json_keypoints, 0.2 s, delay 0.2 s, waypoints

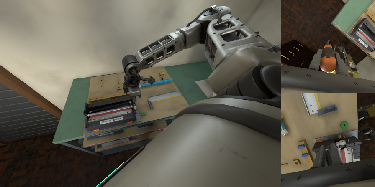R 359 -200 88, 0 0 -100, -92 40 0, 16. L 336 249 371, 0 0 -100, 0 -100 0, 33. Base. Head -38 51. Camera 100 -46 503, 50 -38 -78, -61 -79 0
{"right": {"points": [358.4, -200.6, 208.2, 375.1, -207.6, 88.2, 342.3, -193.2, 88.1]}, "left": {"points": [336.7, 249.0, 490.8, 336.5, 222.9, 370.7, 336.2, 275.8, 370.8]}, "base": [0.0, 0.0, 0.000], "head": [-0.656, 0.894]}

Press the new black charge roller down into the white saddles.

{"right": {"points": [361.1, -197.1, 208.2, 377.4, -204.6, 88.2, 344.8, -189.9, 88.2]}, "left": {"points": [336.4, 248.8, 490.6, 335.8, 238.9, 370.6, 336.0, 259.2, 370.6]}, "head": [-0.647, 0.892]}
